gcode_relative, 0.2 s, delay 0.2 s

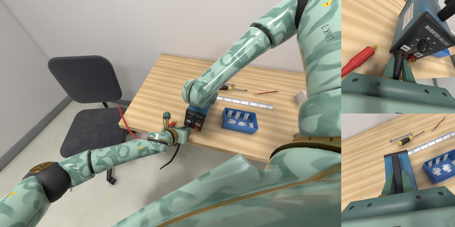R 422 -353 1007, 44 -60 -67, -81 -59 0, 20. L 364 -235 882, 28 -76 -58, -75 -55 36, 20. Camera 121 -35 1406, 55 -27 -79, -44 -90 0

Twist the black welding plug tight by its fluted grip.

T1 G91 G1 X0.0 Y0.0 Z0.0 A0.0 B0.0 C0.0 S0.0
T2 G91 G1 X-0.2 Y0.0 Z-0.1 A4.7 B-7.0 C-0.2 S0.0
